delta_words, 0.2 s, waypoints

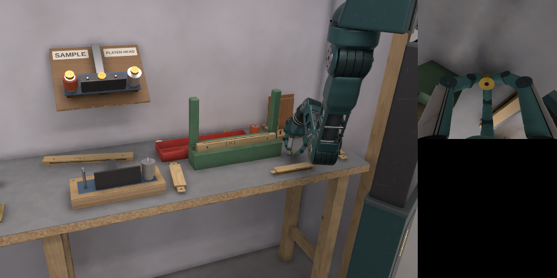R 379 718 1421, 0 100 0, 48 0 -88, 24, tips 0 -21 151, 17 10 151, -18 10 151. Base. Camera 745, 1 42 91, 100 -2 0

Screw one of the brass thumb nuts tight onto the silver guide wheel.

R left 1 up 28 tipaway 4 ccw 3 close 15t500508496i490494495m510494495 B500500500
